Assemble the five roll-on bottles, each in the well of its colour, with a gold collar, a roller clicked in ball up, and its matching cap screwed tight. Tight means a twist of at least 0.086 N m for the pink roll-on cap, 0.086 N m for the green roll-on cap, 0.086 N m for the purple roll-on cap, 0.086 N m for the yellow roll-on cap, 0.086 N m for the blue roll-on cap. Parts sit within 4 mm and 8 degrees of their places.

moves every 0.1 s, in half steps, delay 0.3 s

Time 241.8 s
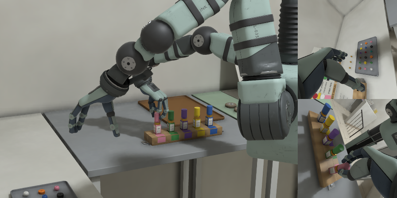C517 R507638658500600501584500446016t513525604i520552605m506554605r492534555e545569643 L469598515500600499592500461081t513510603i518411604m503411605r489410602e548513516

R503498497498606501500t501509498i499496499m500493498r500500498
R503498497499608503500t501510497r500500498
R501498497501608502500t501511497i499496499m500492497r500500498
R501498497500608500500t501513496i499495499r500500498
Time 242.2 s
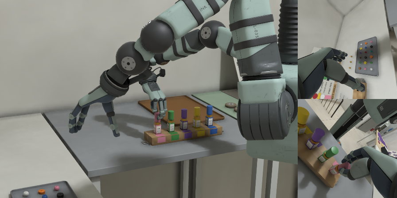C517 R508638659501600501539500408013t513527604i520551605m505554605r492534552e552565649 L469598516500600499592500461081t513510603i518411604m503411605r489410602e548513516

R499498498500608500500t501511496r500500498
R499498498501606502500t501513496i499495498r500501498
R499498498501608502500t501515495i499494498m500491497e562454502
R501498497501608502500m500491496r500501499
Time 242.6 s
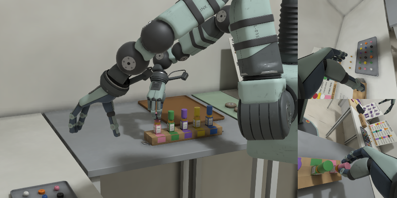C517 R508638658501600500462500407013t513527604i520551605m505554605r492534550e565554654 L469598516500600499592500461081t513510603i518411604m503411605r489410602e548513516

R501498497500608500500r500501499
R500498500500608500500
R497498499503606501500
R499500498503606501500
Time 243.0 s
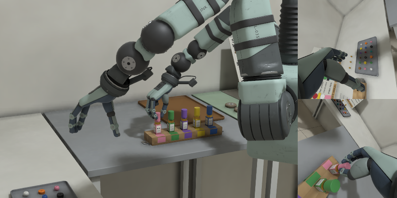C517 R508638658501600499407501462013t513527604i520550605m505554605r492535548e578543654 L469598516500600499592500461081t513510603i518411604m503411605r489410602e548513516

R499498498500606500500
R500498500500606500500
R500498500500606500500
R500498500503608501500t501509497i499497499m500493498r500501499
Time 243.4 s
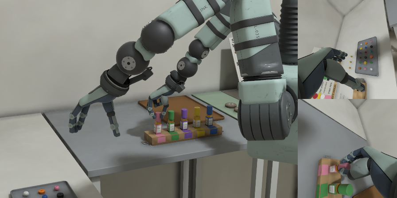C517 R507638658501600499408501538013t513527604i520550605m505554605r492536547e577536647 L469598516500600499592500461081t513510603i518411604m503411605r489410602e548513516

R500498500503610501500t501510497
R503498501501610502500t500509497
R503498501501610502500t501511497m499492497e435548465
R503500501500610500500t501513496i499495498
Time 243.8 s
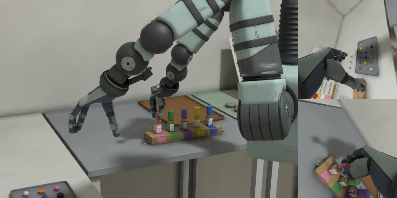C517 R507638658500600499459501591013t513527604i520550605m506554605r492536547e560534631 L469598515500600499592500461081t513510603i518411604m503411605r489410602e548513516

R503500501500610500500t501511497i500496499
R504500501500608500500t501513496i500495498m500492496
R506500500500610500500t501514495i499495498m500491496e443580462
R506500500500610500500
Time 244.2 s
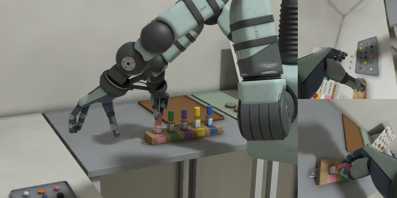C517 R507638658500600499537501593013t513527604i519550605m505554606r492537546e546543623 L469598515500600499592500461081t513510603i518411604m503411605r489410602e548513516

R502498499500608500500t501515495e456600464
R501500497499606503500
R503498497498606501500e491572522
R506498498498606501500e507542551
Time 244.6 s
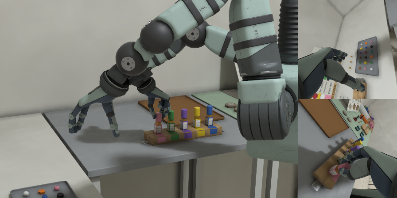C517 R507639659500600501593500538012t513527604i519550604m505554605r492537546e534559617 L469598515500600499592500461081t513510603i518411604m503411605r489410602e548513516

R506498500498590501500e518510559
R506498500498570501500e520498552
R504498499498540501500t500512496i500497499m500492497
Rt500509497i500498499m500493497
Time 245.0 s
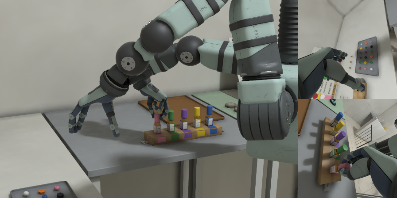C517 R507639658500600501593500464013t513527604i519550604m505554605r492537546e531573619 L469598515500600499592500461081t513510603i518411604m503411605r489410602e548513516

hold
hold
R504498499
Rt500508498i500498500m500495498
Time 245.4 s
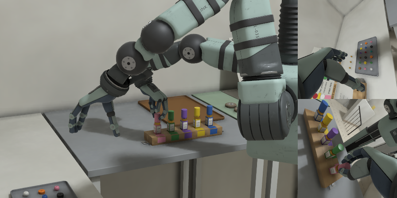C517 R507639659500600500581500442013t513527604i520550604m505554605r492537546e534573626 L469598516500600499592500461081t513510603i518411604m503411605r489410602e548513516

R504498499500502500500t500503499i500499500m500498499
R504498499500504500500t500499500i500501500m500501500e504494505
Re504494505
R502498499501498502500t500499500i500501500m500501500
R501496497501478502500t500499500i500501500
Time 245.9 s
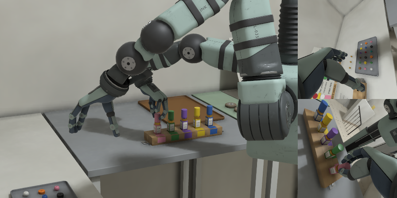C517 R507639658500600500581500441014t513526604i520550605m505555605r492537546e534573626 L469598515500600499592500461081t513510603i518411604m503411605r489410602e548513516

R501496497502454499500t500497500i500503500m500503500
R503494497502426499500i500503500
R503494497500404500500i500503500
R501494497500392500500t500498500i500503500r500499504
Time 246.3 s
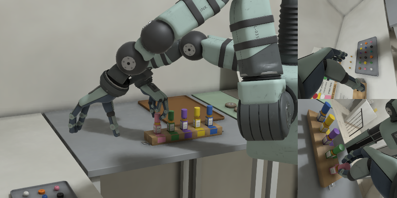C517 R507638659499600500586501450017t513524604i520552604m505556605r492537546e535570626 L469598516500600499592500461081t513510603i518411604m503411605r489410602e549513516

R502494499502390499500i500503501r500498505
R504494499502392499500i500503501r500498505
R502496499500392500500r500498505
R503498501500392500500r500499504
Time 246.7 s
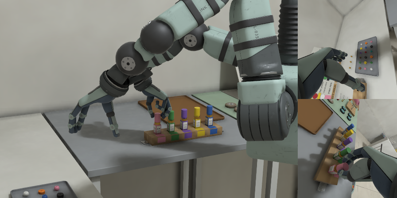C517 R507638658499600500599501517023t513521604i520555604m505558605r492536548e533561615 L469598515500600499592500461081t513510603i518411604m503411605r489410602e549513516

R503500501501394502500i500501500
R503500501501394502500e536444494
R502498499503392501500r500500501
R501498502502390499500
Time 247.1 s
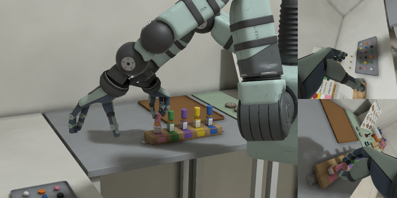C517 R508637658500600499557501582025t513521604i520558605m505559605r492534554e538546605 L469598515500600499592500461081t513510603i518411604m503411605r489410602e548513516

R501500502500390500500
R501498502500392500500
R503498501501392502500
R503498501501394502500
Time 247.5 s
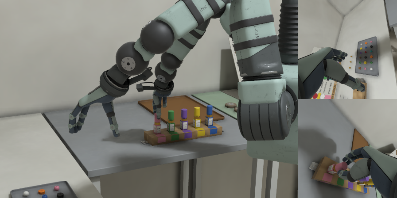C517 R508637658501600499482501598025t513521604i520559605m505559605r492534555e546535604 L469598515500600499592500461081t513510603i518411604m503411605r489410602e548513516

R503500501500396500500
R501500504500394500500
R501498504500392500500
R501498502500390500500
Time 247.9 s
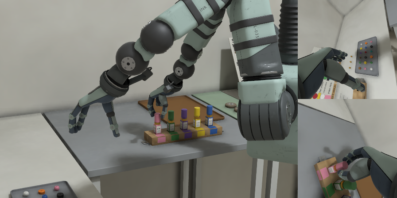C517 R508637658501600499418501557025t513521604i520559605m505559605r492534555e555530618 L469598515500600499592500461081t513510603i518411604m503411605r489410602e548513516

R502500499500388500500
R502500499500390500500
R502500499500390500500
R502500499500390500500
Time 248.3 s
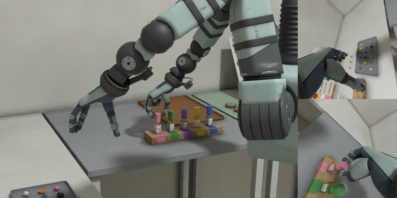C517 R507637658501600500401501483025t513521604i520559605m505559605r492534555e563534636 L469598516500600499592500461081t513510603i518411604m503411605r489410602e548513516

R504500499499392498500
R503498497499392498500
R503500497500392500500
R504500499502392499500e479600520
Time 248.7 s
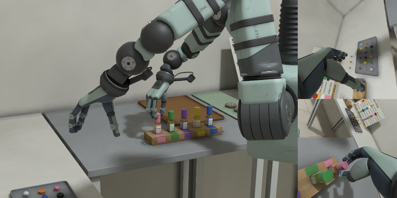C517 R507637658500600500444500417025t513521604i520559605m505559605r492534555e561547646 L469598516500600499592500461081t513510603i518411604m503411605r489410602e548513516

R505500502502394499500
R504500499502392499500
R502502495501394497500e450526460
R500500494501408497500e452498451
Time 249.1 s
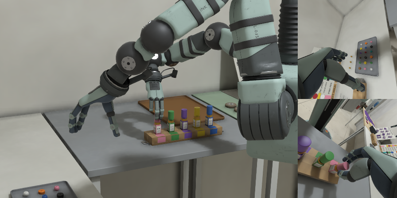C517 R507638659500600501520501402025t513521604i520559605m505559605r492534555e557567653 L469598516500600499592500461081t513510603i518411604m503411605r489410602e548513516

R501498496502426499500e462486456
R503498497500456500500e478486472
Ri500499500m500499500
Rt500503501i500495500m500495500
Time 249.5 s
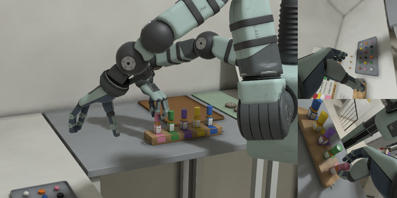C517 R507638659500600500579500438025t513521604i520559605m505559605r492534555e548574647 L469598516500600499592500461081t513510603i518411604m503411605r489410602e548513516

R504500499502504499500e496498495
Rt500504500i500495500m500495500e499494496
Rt500505500i500495500m500495500
R501498497t500503499i500499499m500499499
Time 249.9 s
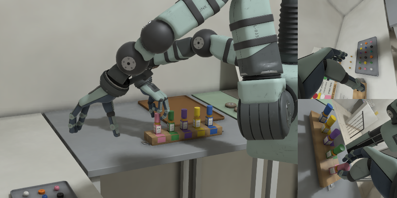C517 R507639659500600500586500449022t513522604i520556605m505556605r492534555e545572644 L469598516500600499592500461081t513510603i518411604m503411605r489410602e548513516

Rt501509498i499497499m500496498r500500499
Rt501515495i499495498m500493496r500500497
Rt501516494i499494498m500491496
Rt501516495i499493498m500490496
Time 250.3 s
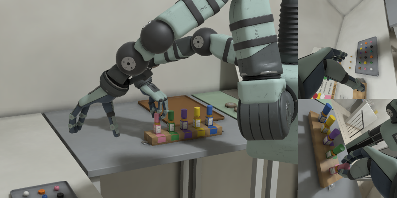C517 R507639659500600501585500448016t513524605i520552605m505554606r492534555e545570643 L469598515500600499592500461081t513510603i518411604m503411605r489410602e548513516

Rt500510497i499496499m500492497r500500498
R503498497501502502500r500500498
R503498497501520502500i499497499r500500498
R504498499500544500500r500500498
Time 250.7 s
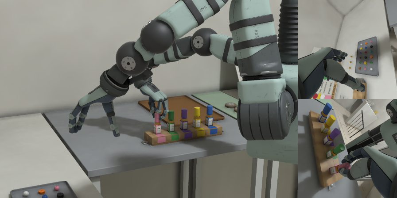C517 R507639659500600501585500448013t513527604i520550604m505554605r492534553e545570643 L469598516500600499592500461081t513510603i518411604m503411605r489410602e548513516

R504498499500572500500
R504498499500594500500r500500498
R504498499500604500500
R503498497499606503500t500511497r500501498
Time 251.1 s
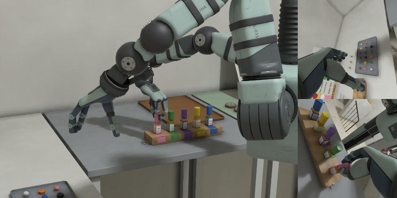C517 R507639658500600501572500431013t513526604i519550605m505554605r492534550e547569645 L469598515500600499592500461081t513510603i518411604m503411605r489410602e548513516

R501498497501608502500
R501498497500606500500t500513496i500496499m499491497
R501498497500606500500t501515495i499495498r500501499
R501498497501608502500t500513496i499496499e563442506
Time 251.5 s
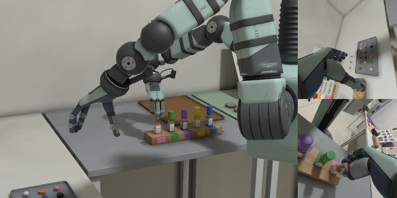C517 R508639658500600500505500400013t513526604i519550605m505554605r492534548e557561652 L469598516500600499592500461081t513510603i518411604m503411605r489410602e548513516

R501498497501608502500t501514495i499495498r500501499
R501498497501606502500t501515495m500490496
R500498500501606502500
R500498500503606501500
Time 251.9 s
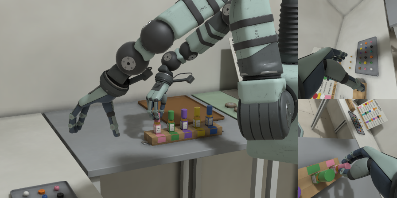C517 R508639658501600500433501426013t513526604i519550604m505554605r492535547e570548654 L469598516500600499592500461081t513510603i518411604m503411605r489410602e548513516

R499498498502606499500
R499498498500606500500
R497498499501606502500
R500498500501604502500
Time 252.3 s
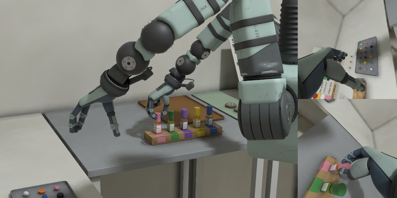C517 R508639658501600500400501494012t513527604i520550604m505554605r492536547e579539651 L469598516500600499592500461081t513510603i518411604m503411605r489410602e548513516

R500498500500604500500t500512496i499497499m500491496
R500498500500606500500t500513496i499496499
R500498500500608500500t500512496
R502498499501608502500t500513496m500490496
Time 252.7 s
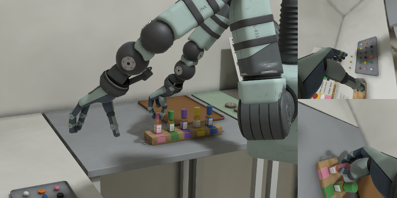C517 R507639658500600499424501565012t513527604i520550604m505554605r492536547e569533640 L469598516500600499592500461081t513510603i518411604m503411605r489410602e548513516

R503498501503608501500t500510497i500497499m500492496
R503498501502608499500
R503498501500608500500t500512496m499491496
R504498501500608500500t500514496i499496499m499490496
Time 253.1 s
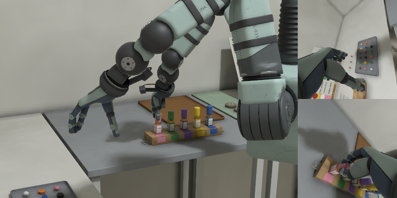C517 R507639658500600499491501600013t513527604i519550604m505554605r492536547e553536625 L469598515500600499592500461081t513510603i518411604m503411605r489410602e548513516

R506500500500608500500
R506502500500606500500e448590471
R504500499500592500500t501515495i499495498m500489495
R501498497500572500500e470572474
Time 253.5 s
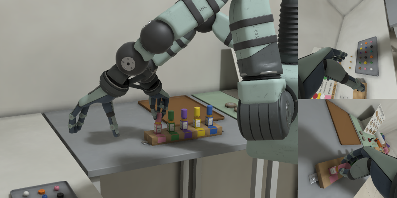C517 R507639659500600500564500577012t512527604i520549604m504554605r492536547e541548620 L469598515500600499592500461081t513510603i518411604m503411605r489410602e548513516

R501498497499544503500
R504498499498518501500t501514495i499497499m500490496
Rt501510497i500499500m500492497
hold
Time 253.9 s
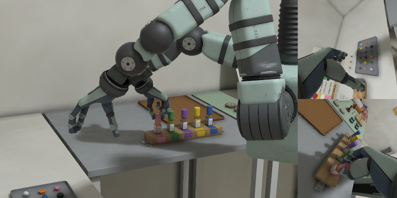C517 R507639659500600501597500526012t512527604i520549604m504553605r492536547e532564615 L469599515500600499592500461081t513510603i518411604m503411605r489410602e548513516

hold
Rt500510497
hold
R504500501
hold
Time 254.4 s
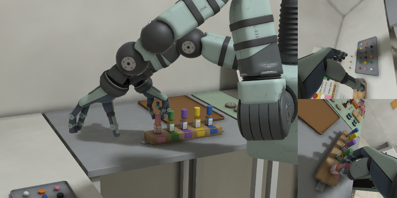C517 R507639658500600500598500522013t513526604i520550605m504554605r492536547e531566614 L469598515500600499592500461081t513510603i518411604m503411605r489410602e548513516

R504500501
hold
hold
R504498499500516500500t500512496i499496498m500490496
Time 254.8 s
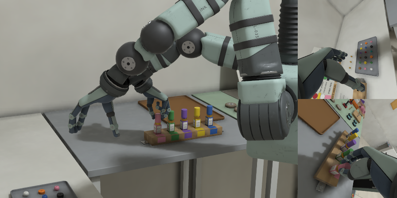C517 R507639659500600500598500522013t512526604i520550605m504554605r492536547e532566614 L469598515500600499592500461081t513510603i518411604m503411605r489410602e548513516

R503498497500530500500t501514496i499495498m500489496
R503500497500538500500t501515495
R503500497500538500500m500489495
R505500496500538500500
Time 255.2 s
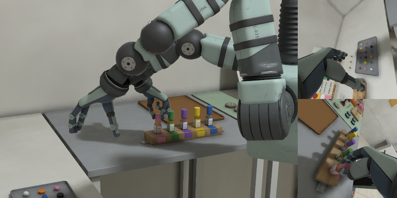C517 R507639659500600500599500514012t512526604i520549604m504554605r492536547e531567615 L469598515500600499592500461081t513510603i518411604m503411605r489410602e548513516

R505498496501538502500t502515495
R503500497501540502500t503518494i499495498m500488494e506510525
R503500497500540500500t503520493i499494498m500487494
R503498497500538500500t504522491m500485493e506506523
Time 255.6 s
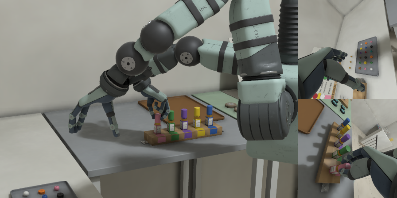C517 R507639658500600500599500487012t511526604i520548604m504554605r492536547e531573616 L469598515500600499592500461081t513510603i518411604m503411605r489410602e548513516

R503500497500538500500t505523491
R502500495498538501500t506522491e509504527
R501498496498536501500t505521492
R501498496500524500500t505520493i499498499m498485494e508498518
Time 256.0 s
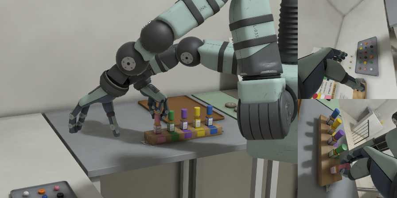C517 R507639658500600501592500460011t510527604i520546604m506554605r492536547e532574621 L469598516500600499592500461081t513510603i518411604m503411605r489410602e548513516

Rt506518493m498486494
Rt507518494i499499500m499487495
Rt507517495i499499500m500486494
Rt505513497i499499500m500489496
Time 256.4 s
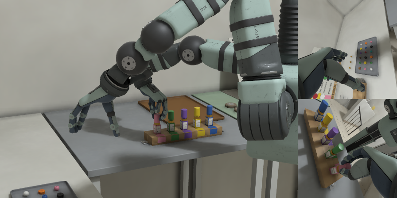C517 R507639658501600501581500442010t510527604i520546603m505554605r492536547e534574626 L469598516500600499592500461081t513510603i518411604m503411605r489410602e548513516

R502500495501502502500t501504499i500499500m499496499
Rt499500499i500499499m499500500
Rt499500499i500500499m499501500
Rt499500500i500501500
R502500499t500500499m500501500
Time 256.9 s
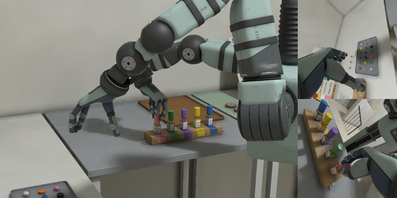C517 R507639658500600501581500441012t511527605i519547604m505555606r492536547e534573626 L469598516500600499592500461081t513510603i518411604m503411605r489410602e549514516

R504498501500496500500t500498500i500503500m500503500e502496506
R504498501500476500500t501494499i500508500m500506499r500499503e501480497
R504498501500450500500t502494500i500511500m500504499r500498505
R503500497500420500500t502497500i500508501m501501499r500498507
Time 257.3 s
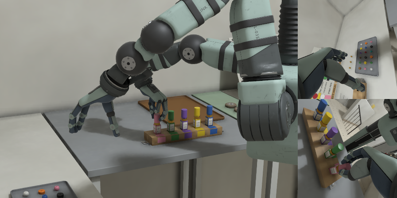C517 R507639658500600501581500441015t510525604i520548604m505556606r492536547e534573626 L469598516500600499592500461081t513510603i518411604m503411605r489410602e549514516

R501498497501404502500t501499501i500504501m501498500
R501496497501410502500i500501501r500500504
R504496499500430500500
R504498499502462499500t501501500
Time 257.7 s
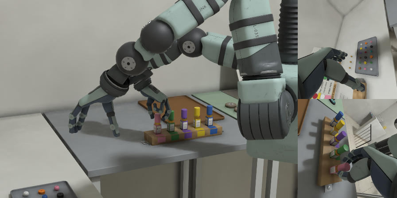C517 R508639658500600500598500480027t512519604i520558604m505560605r492534552e533567622 L469598516500600499592500461081t513510603i518411604m503411605r489410602e548513516

Rr500500501
R501500502500498500500
hold
hold
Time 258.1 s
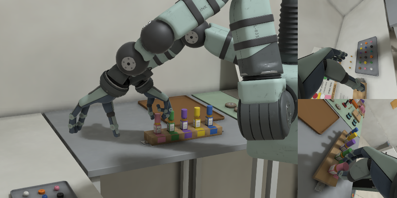C517 R508639658499600500598501522026t512520604i520558605m505558605r492534555e534558613 L469598515500600499592500461081t513510603i518411604m503411605r489410602e548513516

hold
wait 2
R501498497
hold
hold
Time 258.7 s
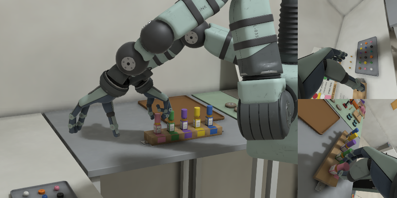C517 R508639658500600500598500522026t513520604i520558605m505558605r492534555e534558613 L469598515500600499592500461081t513510603i518411604m503411605r489410602e548513516

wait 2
R500498500t500501500i500499500m500498500
R500498500500502500500t500505500i500496500m500495500
R502500499500504500500t500508500i500492500
Rt500504500i500496500m500495500
Ri500496500m500495500
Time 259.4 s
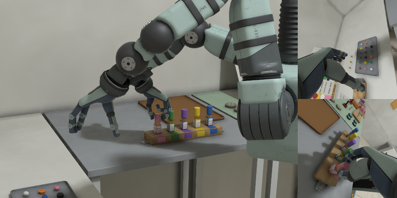C517 R507639658500600500598500522025t513520604i520558605m505558605r492534555e534558613 L469598515500600499592500461081t513510603i518411604m503411605r489410602e548513516

Rt500505498m500497499
R503500501500504500500t502519493i499492497m499493496r500500498
R503500501500516500500t503525490i498490496m499490495
R503498501500530500500t502523491i498490496r500500497
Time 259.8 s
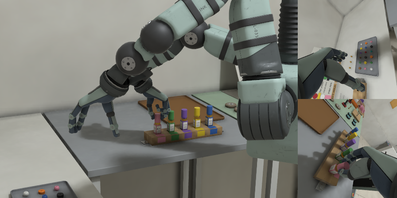C517 R507639658500600500598500520017t513524605i520553605m506554606r492534555e533559613 L469598515500600499592500461081t513510603i518411604m503411605r489410602e548513516

R504498499500538500500i498489496m500489495
R504498499500540500500t503522491r500500498
R504498499501538502500t505523491m500488495r500500498
R503498497501538502500t506526489i498489496m499486494r500500498
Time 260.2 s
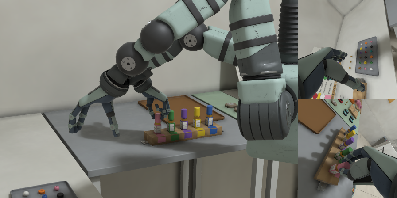C517 R507639658500600500600500509013t512527604i520552605m505553605r492534553e533561615 L469598515500600499592500461081t513510603i518411604m503411605r489410602e548513516

R502498495500540500500t508529486i497488495m499484492r500500498
R503498497498540501500t509530486i497488495r500500498
R503498497498538501500t511530485m498483491r500500498
R502498495500540500500t513530485r500501498e506516525
